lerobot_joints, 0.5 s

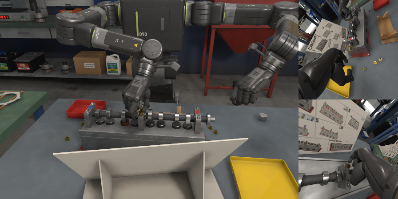R joints 91 9 -103 97 56 -94 119, 472 5 161, 0 1 -100, 88 -48 0, 9, tips 17 30 106, 18 65 108, 6 44 74, -10 40 66, -21 39 59. L joints 96 82 -104 104 116 -54 -49, 404 358 181, 0 0 -100, -51 86 0, 12, tips 17 -28 106, 17 -66 108, 6 -44 74, -10 -41 66, -21 -39 59. Torso joints 342. Base. Camera 1079 128 582, -86 -13 -50, -13 99 -2
{"right_j1.pos": 91.4, "right_j2.pos": 9.2, "right_j3.pos": -102.7, "right_j4.pos": 96.9, "right_j5.pos": 56.3, "right_j6.pos": -94.4, "right_j7.pos": 118.7, "right_grip.pos": 9, "right_thumb_x.pos": 17.4, "right_thumb_y.pos": 30.0, "right_thumb_z.pos": 106.0, "right_index_x.pos": 17.6, "right_index_y.pos": 64.5, "right_index_z.pos": 108.1, "right_middle_x.pos": 5.8, "right_middle_y.pos": 43.7, "right_middle_z.pos": 73.7, "right_ring_x.pos": -9.6, "right_ring_y.pos": 39.9, "right_ring_z.pos": 66.4, "right_little_x.pos": -21.1, "right_little_y.pos": 39.5, "right_little_z.pos": 59.5, "left_j1.pos": 95.9, "left_j2.pos": 82.1, "left_j3.pos": -104.1, "left_j4.pos": 103.8, "left_j5.pos": 115.6, "left_j6.pos": -53.6, "left_j7.pos": -48.8, "left_grip.pos": 12, "left_thumb_x.pos": 16.9, "left_thumb_y.pos": -28.0, "left_thumb_z.pos": 106.3, "left_index_x.pos": 17.3, "left_index_y.pos": -66.1, "left_index_z.pos": 108.0, "left_middle_x.pos": 6.4, "left_middle_y.pos": -43.5, "left_middle_z.pos": 73.7, "left_ring_x.pos": -9.6, "left_ring_y.pos": -40.7, "left_ring_z.pos": 66.0, "left_little_x.pos": -20.9, "left_little_y.pos": -38.8, "left_little_z.pos": 59.3, "t1.pos": 342.2, "forward.pos": 0.0, "left.pos": 0.0, "turn_left.pos": 0.0}

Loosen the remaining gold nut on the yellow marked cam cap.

{"right_j1.pos": 87.9, "right_j2.pos": -6.3, "right_j3.pos": -99.1, "right_j4.pos": 64.8, "right_j5.pos": 78.2, "right_j6.pos": -115.6, "right_j7.pos": 157.8, "right_grip.pos": 9, "right_thumb_x.pos": 17.3, "right_thumb_y.pos": 30.1, "right_thumb_z.pos": 106.0, "right_index_x.pos": 18.2, "right_index_y.pos": 64.1, "right_index_z.pos": 108.1, "right_middle_x.pos": 5.7, "right_middle_y.pos": 43.9, "right_middle_z.pos": 74.0, "right_ring_x.pos": -9.6, "right_ring_y.pos": 39.9, "right_ring_z.pos": 66.4, "right_little_x.pos": -20.9, "right_little_y.pos": 39.5, "right_little_z.pos": 59.5, "left_j1.pos": 96.0, "left_j2.pos": 82.1, "left_j3.pos": -104.1, "left_j4.pos": 104.0, "left_j5.pos": 115.5, "left_j6.pos": -53.6, "left_j7.pos": -48.5, "left_grip.pos": 12, "left_thumb_x.pos": 17.0, "left_thumb_y.pos": -27.8, "left_thumb_z.pos": 106.7, "left_index_x.pos": 17.2, "left_index_y.pos": -66.0, "left_index_z.pos": 108.0, "left_middle_x.pos": 6.4, "left_middle_y.pos": -43.6, "left_middle_z.pos": 73.9, "left_ring_x.pos": -9.6, "left_ring_y.pos": -40.7, "left_ring_z.pos": 65.5, "left_little_x.pos": -20.5, "left_little_y.pos": -38.7, "left_little_z.pos": 58.7, "t1.pos": 341.9, "forward.pos": 0.1, "left.pos": -0.1, "turn_left.pos": 0.0}
